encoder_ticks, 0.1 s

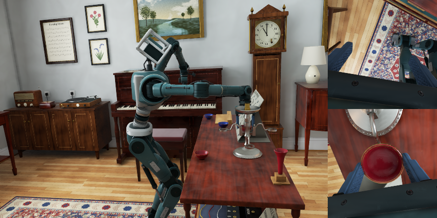R joints 92 39 -100 67 -93 89 -49, 567 -331 122, -5 -18 -98, -97 24 0, 73. L joints 153 -16 132 127 40 53 -72, 299 379 244, 0 -1 -100, -6 -100 1, 110. Torso joints 386. Base. Camera 50 -1879 592, 3 98 -21, 100 -4 -6
3094,2496,905,2806,993,3062,1491,73,3787,1862,3550,3498,2502,2649,1225,110,386,0,0,2048

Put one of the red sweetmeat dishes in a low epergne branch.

3091,2496,904,2806,991,3059,1493,67,3787,1862,3550,3498,2502,2649,1225,110,386,0,0,2048
